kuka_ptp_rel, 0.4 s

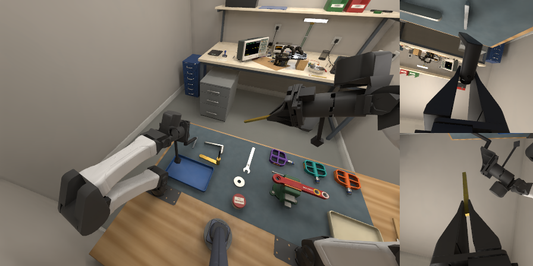R joints 32 -7 75 59 52 -42, 315 -44 352, 21 86 -47, -96 9 -26, 7. L joints 6 -48 151 20 95 9, 316 283 113, 84 0 -54, -6 100 -8, 19. Camera -87 32 643, 62 27 -73, 40 -92 0

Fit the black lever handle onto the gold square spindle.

R: GRIP(0.0)
L: PTP_REL {A1 -4.30, A2 -4.74, A3 4.83, A4 -13.53, A5 -9.50, A6 -7.01}
L: GRIP(8.7)
